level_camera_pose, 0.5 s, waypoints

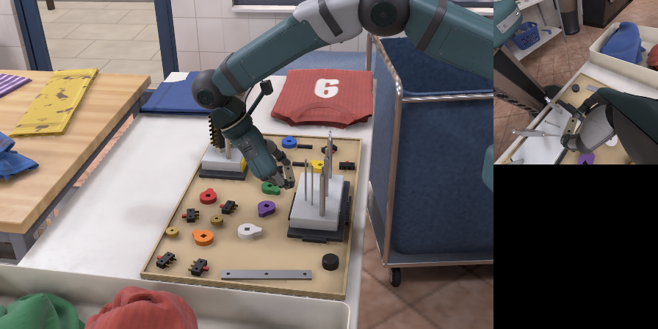R 48 663 1062, 56 69 47, 11 50 -86, 20, tips 16 23 124, 15 71 125, 6 45 63. Base. Camera 805, -3 52 86, 100 5 0
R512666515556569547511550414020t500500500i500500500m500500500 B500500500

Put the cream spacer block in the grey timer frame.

R523659521556576532548501412005t500509498i501490498
